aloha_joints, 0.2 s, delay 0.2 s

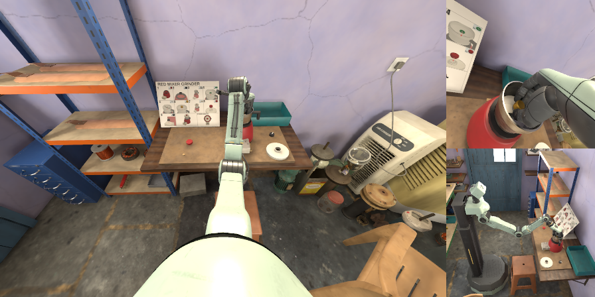R joints 5 55 80 -15 -93 16, 846 -109 200, 12 -5 -99, 88 -46 13, 16, tips 19 38 148, 31 73 150, 9 75 149, -14 49 70. Torso joints 464. Base. Head 0 46. Camera 111 0 665, 69 0 -72, 0 -100 0
[0.096, 0.961, 1.397, -0.256, -1.614, 0.279, 0.14, 0.019, 0.038, 0.148, 0.031, 0.073, 0.150, 0.009, 0.075, 0.149, -0.014, 0.049, 0.070, 0.464, 0.000, 0.000, 0.000, -0.001, 0.803]

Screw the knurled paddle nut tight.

[-0.020, 1.084, 1.115, -0.675, -1.725, 0.813, 0.01, 0.020, 0.043, 0.147, 0.030, 0.070, 0.149, 0.009, 0.073, 0.148, -0.014, 0.050, 0.068, 0.464, 0.000, 0.000, 0.000, -0.004, 0.803]
